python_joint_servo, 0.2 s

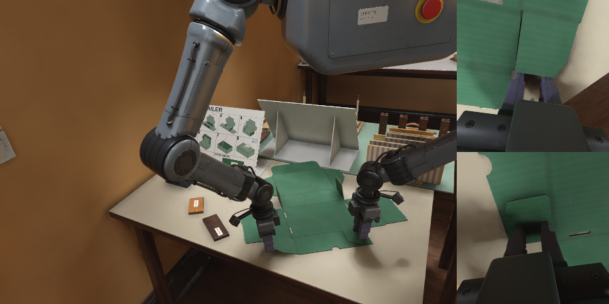R joints -19 21 -53 87 1 -55 -35, 108 -85 799, 0 7 -100, 100 -2 0, 25. L joints -24 34 -40 91 -17 -47 -28, 116 207 800, -2 -9 -100, -100 2 1, 25. Torso joints 692. Base. Camera -652 327 1565, 88 -4 -48, -10 -99 -11
right.servo_j([-0.339, 0.373, -0.916, 1.518, 0.026, -0.963, -0.605])
right.gripper.move(0.025)
left.servo_j([-0.411, 0.590, -0.701, 1.591, -0.296, -0.815, -0.488])
left.gripper.move(0.025)
torso.move(0.692)
base.move(0.000, 0.000, 0.000)

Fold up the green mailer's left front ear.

right.servo_j([-0.336, 0.366, -0.919, 1.502, 0.028, -0.954, -0.604])
left.servo_j([-0.445, 0.617, -0.654, 1.635, -0.385, -0.711, -0.446])
